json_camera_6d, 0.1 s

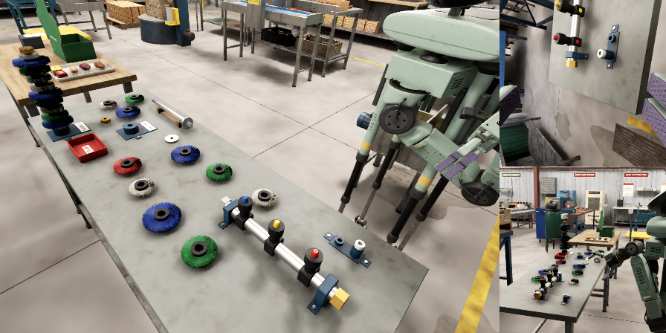R 478 -5 639, -79 62 6, 32 33 89, 120. Base. Camera 617, 5 -79 -61
{"arm": {"position": [0.478, -0.005, 0.639], "rotation": [-0.526, -0.714, 0.462, 0.324, 0.334, 0.885], "gripper": 0.120}, "base": [0.000, 0.000, 0.000]}

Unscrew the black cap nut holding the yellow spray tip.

{"arm": {"position": [0.464, -0.003, 0.637], "rotation": [-0.471, -0.645, 0.602, 0.415, 0.440, 0.796], "gripper": 0.120}, "base": [0.000, 0.000, 0.000]}
